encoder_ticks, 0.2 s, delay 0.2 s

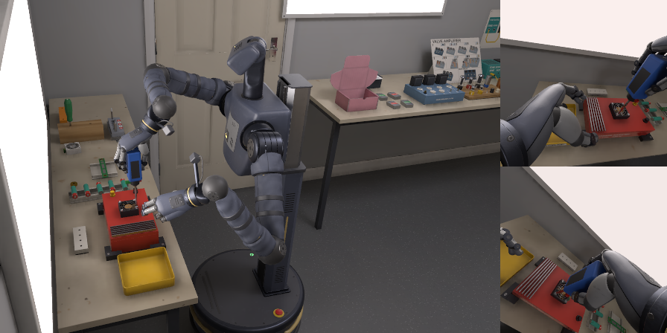R joints 112 -9 -89 81 73 -87 81, 497 182 256, 4 -3 -100, 99 16 4, 35, tips 17 17 124, 18 67 126, 3 67 125, -13 54 120, -28 60 109. L joints 5 41 35 129 76 -91 49, 433 322 197, 18 -70 -69, -97 -25 1, 74, tips 15 -2 124, 24 -91 126, 6 -91 125, -10 -40 67, -22 -39 60. Torso joints 612. Camera 581 1498 1041, -29 -81 -51, -95 30 7
3321,1946,1041,2966,2875,1055,2971,35,17,17,124,18,67,126,3,67,125,-13,54,120,-28,60,109,2105,2518,2446,3519,2911,1015,2600,74,15,-2,124,24,-91,126,6,-91,125,-10,-40,67,-22,-39,60,612

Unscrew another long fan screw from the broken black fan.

3317,1936,1048,2889,2873,1069,2905,20,18,58,110,20,40,116,4,53,120,-12,57,121,-28,60,109,2105,2517,2446,3518,2911,1016,2599,74,15,-2,124,24,-91,126,6,-91,125,-10,-40,67,-21,-39,60,613
